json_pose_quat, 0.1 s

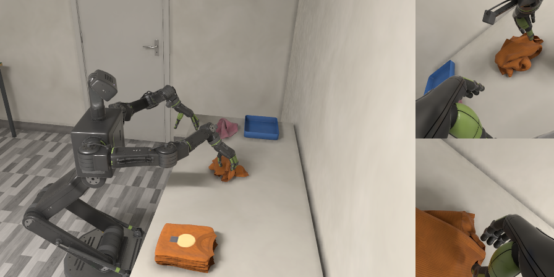R 637 48 854, 1 -1 -100, 98 -21 1, 43, tips 15 18 124, 21 76 125, 4 76 125, -12 77 122, -27 79 109. L 413 270 952, 0 0 -100, -100 0 0, 96, tips 15 12 123, 21 -106 124, 4 -106 125, -13 -107 122, -28 -104 102. Base. Camera 519 -1486 1827, 1 88 -47, 100 1 4
{"right": {"position": [0.637, 0.048, 0.854], "rotation": [0.004, 0.778, 0.629, 0.000], "gripper": 0.043, "thumb": [0.015, 0.018, 0.124], "index": [0.021, 0.076, 0.125], "middle": [0.004, 0.076, 0.125], "ring": [-0.012, 0.077, 0.122], "little": [-0.027, 0.079, 0.109]}, "left": {"position": [0.413, 0.270, 0.952], "rotation": [0.002, 0.708, -0.707, 0.000], "gripper": 0.096, "thumb": [0.015, 0.012, 0.123], "index": [0.021, -0.106, 0.124], "middle": [0.004, -0.106, 0.125], "ring": [-0.013, -0.107, 0.122], "little": [-0.028, -0.104, 0.102]}, "base": [0.000, 0.000, 0.000]}

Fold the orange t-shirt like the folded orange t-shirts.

{"right": {"position": [0.637, 0.049, 0.848], "index": [0.021, 0.075, 0.125]}, "left": {"rotation": [0.001, 0.708, -0.707, 0.000]}}
